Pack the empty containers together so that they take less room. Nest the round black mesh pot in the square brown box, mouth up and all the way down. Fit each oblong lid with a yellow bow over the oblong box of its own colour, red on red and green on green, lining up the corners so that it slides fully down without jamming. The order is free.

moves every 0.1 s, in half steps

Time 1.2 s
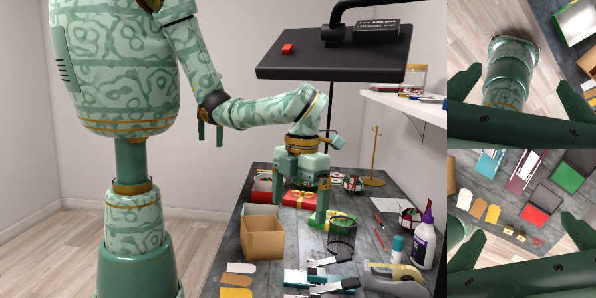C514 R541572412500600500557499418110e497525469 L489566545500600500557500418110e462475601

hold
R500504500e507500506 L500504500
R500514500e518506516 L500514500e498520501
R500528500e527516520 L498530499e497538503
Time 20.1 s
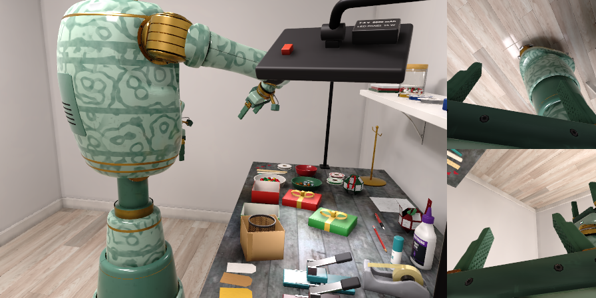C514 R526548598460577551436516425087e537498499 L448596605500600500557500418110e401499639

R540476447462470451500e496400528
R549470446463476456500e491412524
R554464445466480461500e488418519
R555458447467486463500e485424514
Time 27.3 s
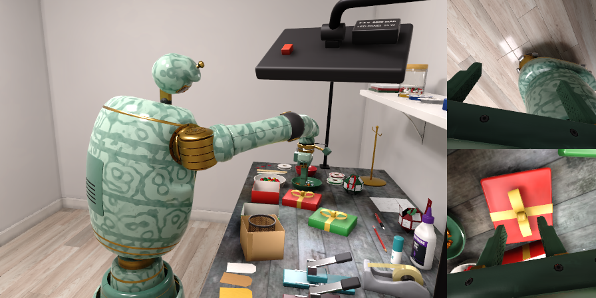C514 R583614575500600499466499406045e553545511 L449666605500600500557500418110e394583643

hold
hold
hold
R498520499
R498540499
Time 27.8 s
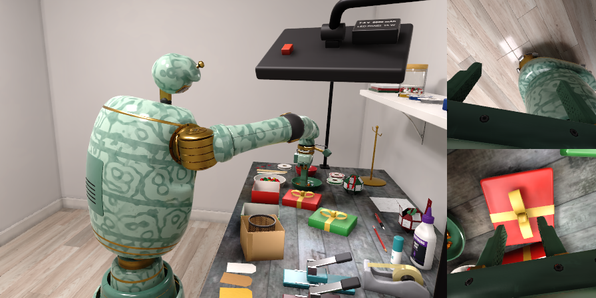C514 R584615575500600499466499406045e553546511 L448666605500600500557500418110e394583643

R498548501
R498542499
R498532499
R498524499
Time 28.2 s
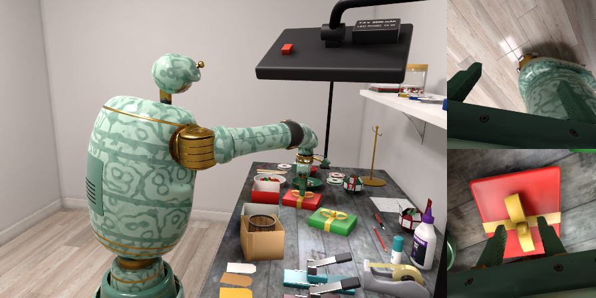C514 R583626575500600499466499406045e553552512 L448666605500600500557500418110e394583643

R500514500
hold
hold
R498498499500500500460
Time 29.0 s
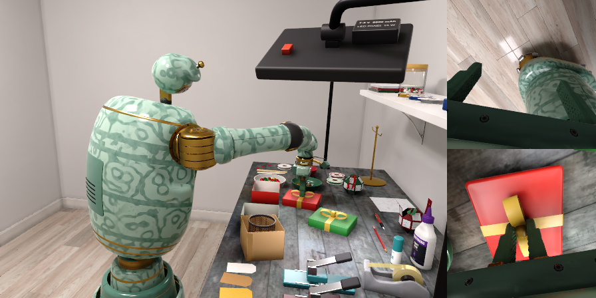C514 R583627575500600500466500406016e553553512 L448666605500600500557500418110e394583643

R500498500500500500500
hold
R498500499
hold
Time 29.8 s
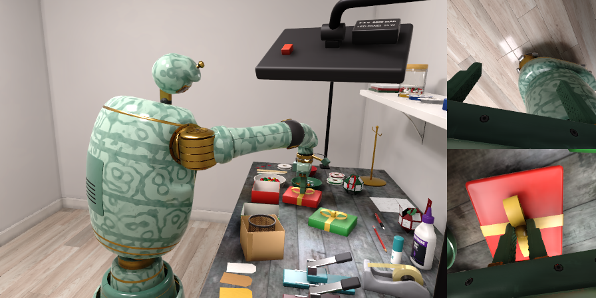C514 R583622575500600500466500406017e553550512 L449666605500600500557500418110e394583643

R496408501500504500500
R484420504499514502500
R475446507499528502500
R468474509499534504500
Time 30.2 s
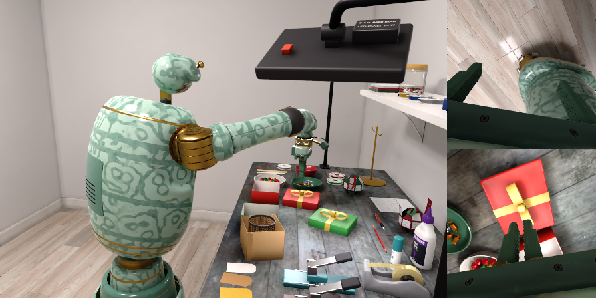C514 R580607576500600500455500410000e553540510 L448666605500600500557500418110e394583643

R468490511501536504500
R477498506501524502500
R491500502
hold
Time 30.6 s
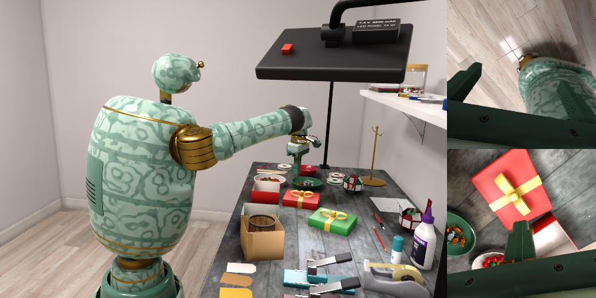C514 R576605577498600500441499419000e553539510 L448666605500600500557500418110e394583643

R500498500500500500540
R502498499500496500540
R506500495500488500529
R510504493501480498500
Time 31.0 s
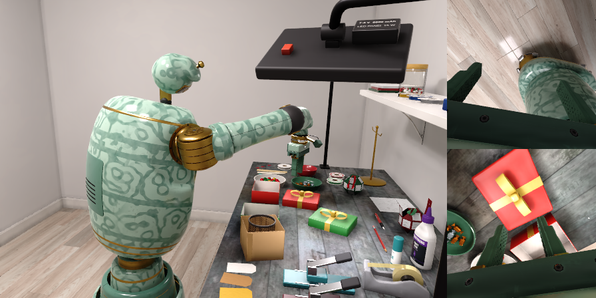C514 R577606577498600500444499417045e553539510 L448666605500600500557500418110e394583643

R517504492501474498500
R521504494501470498500
R521506494499468498500
R517518492498472499500
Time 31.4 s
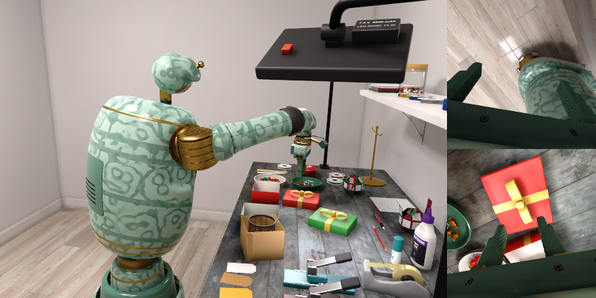C514 R581607576500600500463500407045e553540510 L448666605500600500557500418110e394583643

R512532495500478500500
R507536496501486498500
R503530497501494498500
R500518500
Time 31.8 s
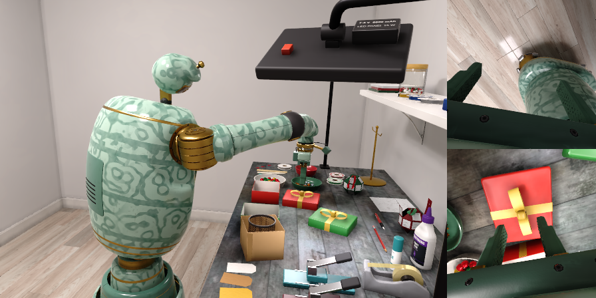C514 R583614575500600500473500404045e553544511 L448666605500600500557500418110e394583643

hold
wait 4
R501498498
hold
hold
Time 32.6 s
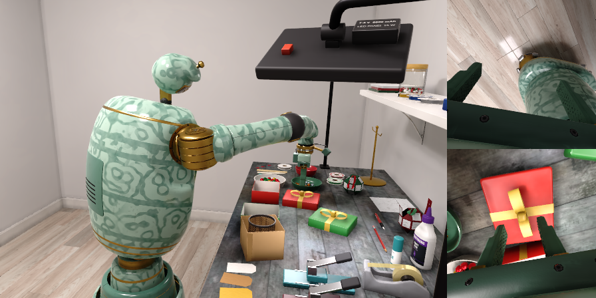C514 R583615575500600500473500404045e553545511 L448666605500600500557500418110e394583643

R500502500
R500520500
R500540500
R498546499
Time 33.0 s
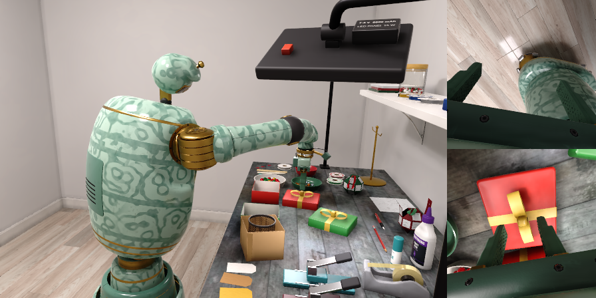C514 R583620575500600500473500404045e553548511 L448666605500600500557500418110e394583643

R498542499
R498532499
R498526499
R500514500
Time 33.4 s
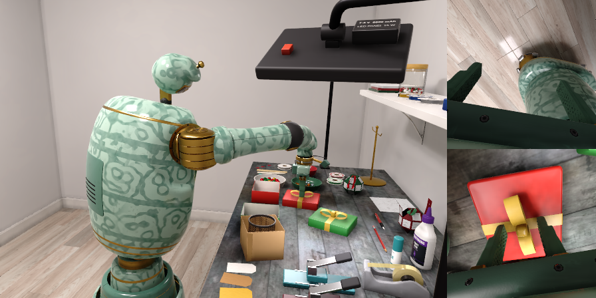C514 R583627575500600500473500404045e553552512 L448666605500600500557500418110e394583643

hold
hold
R498498499500500500460
R498498499500500500460
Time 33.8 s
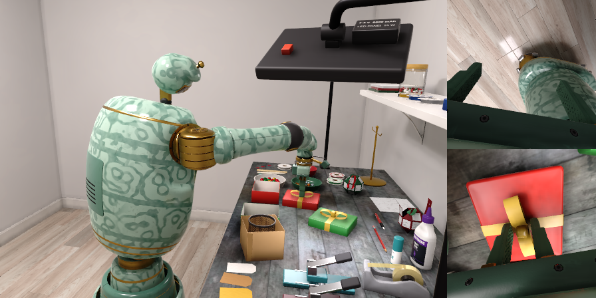C514 R583627575500600500473500404016e553553512 L448666605500600500557500418110e394583643

R500498500500500500473
hold
hold
hold
R499472498
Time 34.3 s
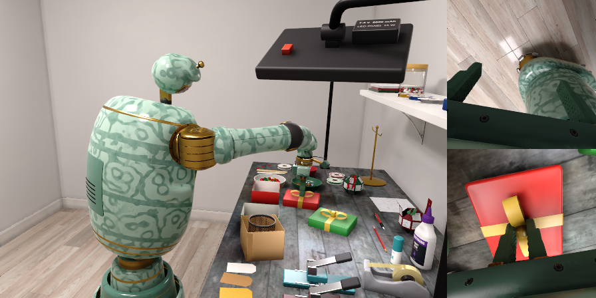C514 R583627575500600500473500404016e553553512 L448666605500600500557500418110e394583643

R499442498
R498414499500502500500
R495404503499506502500
R486420506499518502500
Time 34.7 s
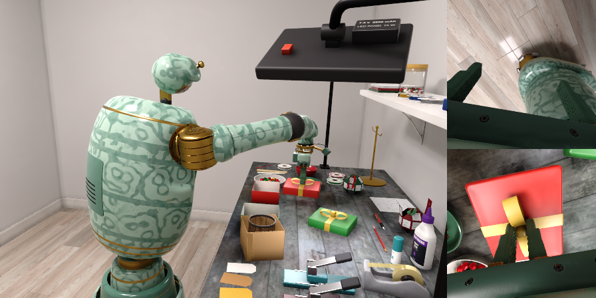C514 R582612575500600500471500404016e553543511 L448666605500600500557500418110e394583643

R475452507499530502500
R468480509501538504500
R466492509501538504500
R466498509501538502500
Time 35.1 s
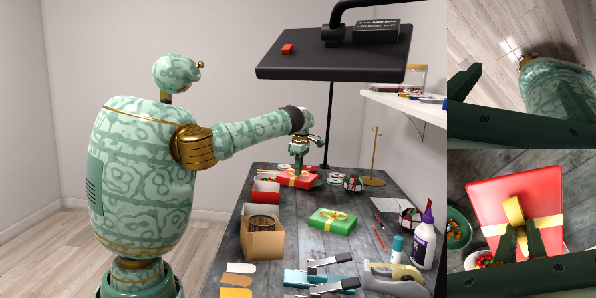C514 R576605577498600500449499414016e553539510 L448666605500600500557500418110e394583643

R468498509501538502500
R468498509501538504500
R468498509501538504500
R468500509501538502500
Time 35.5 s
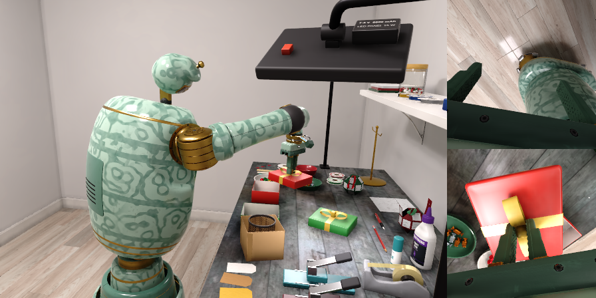C514 R570605579496600501427498432016e553539510 L448666605500600500557500418110e394583643

R468498509501538502500
R468498509501538504500
R468498509501538504500
R468500509499538504500
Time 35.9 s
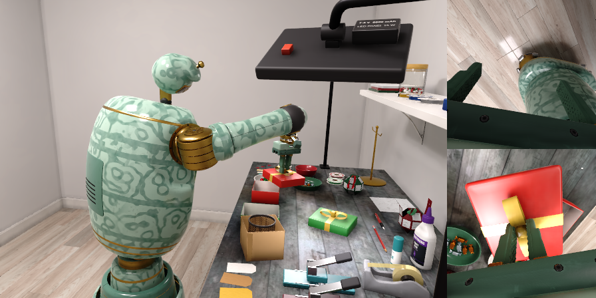C514 R563605582494600503411496455016e553538510 L448666605500600500557500418110e394583643

R468498509501538502500
R468498511501538502500
R468498509501538502500
R468500509501538504500
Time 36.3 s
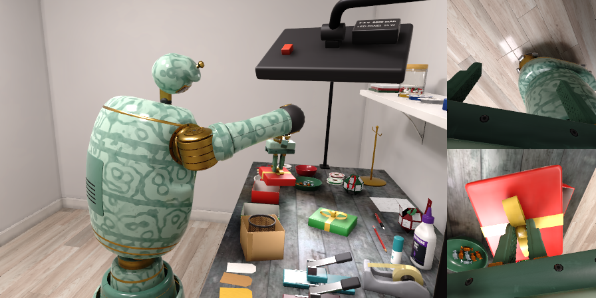C514 R556605584494600505402495482016e553538510 L448666605500600500557500418110e394583643

R468500509501538504500
R471498508499534504500
R475500507499528502500
R484510506500520500500
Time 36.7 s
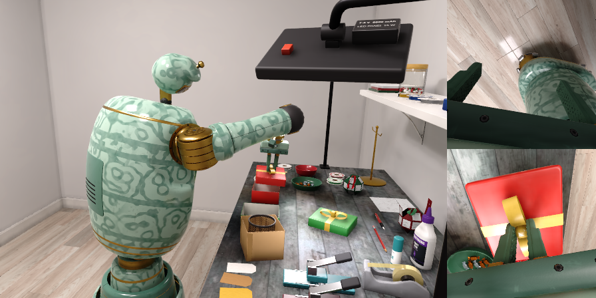C514 R550605586493600507401493507016e552539511 L448666605500600500557500418110e394583643

R491520504502510501500
R496516501502504501500
hold
R499498498500500500500
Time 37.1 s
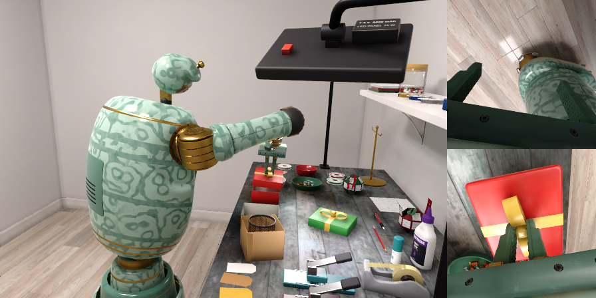C514 R549608586493599508401492512016e553540511 L448666605500600500557500418110e394583643

hold
R500500500
R500510500
R498520499
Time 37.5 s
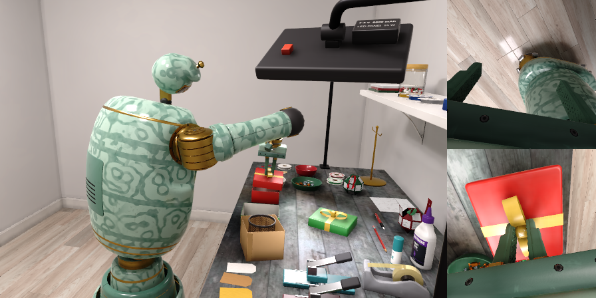C514 R549609586493599508401492512016e553541511 L448666605500600500557500418110e394583643

R499522498
R498518499
R493510508
R487504517498500499500
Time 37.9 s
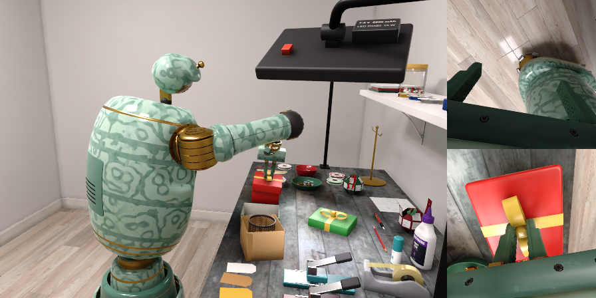C514 R549613587493599508401492512016e552543512 L448666605500600500557500418110e394583643

R487504515497500497500
R494510507495500494500
R497516503493500494500
R498518501492502493500
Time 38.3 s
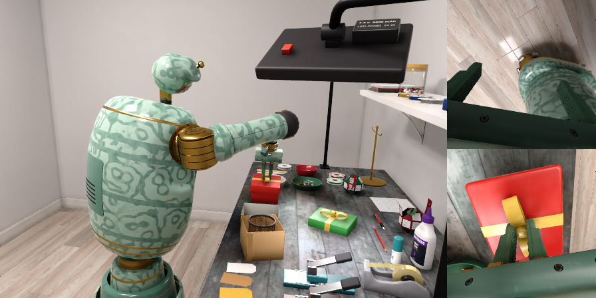C514 R547616589497600503401496512016e550544516 L448666605500600500557500418110e394583643

R498522501492500493500
R500524500495500494500
R501522498
R501516498
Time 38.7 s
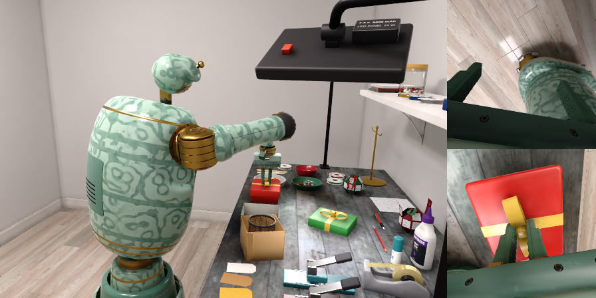C514 R547621589500600500401500513016e548546519 L448666605500600500557500418110e394583643

hold
R498498499
hold
R501498498
hold
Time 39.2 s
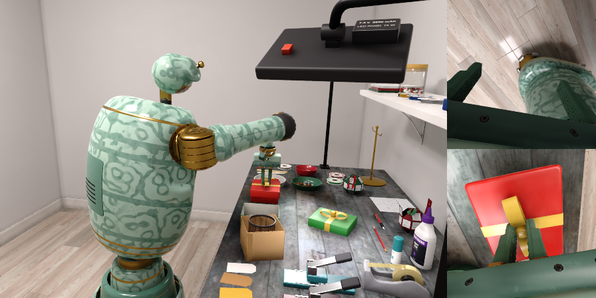C514 R547621589500600500401500513016e548546519 L448666605500600500557500418110e394583643

hold
hold
R498500499498500499529
hold
hold
